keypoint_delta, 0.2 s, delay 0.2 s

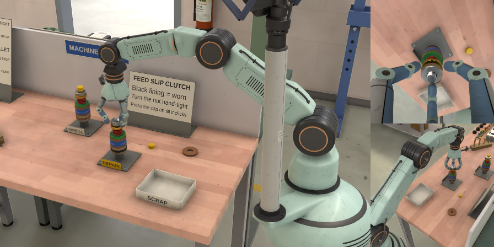R -229 832 1449, -1 100 -1, 99 1 13, 49, tips 0 -32 147, 28 16 147, -28 16 146. Base. Camera 1000, 0 50 86, 100 -1 0

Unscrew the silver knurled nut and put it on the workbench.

R500500500522500503478500497t500512500i489494500m510494500 B500500500
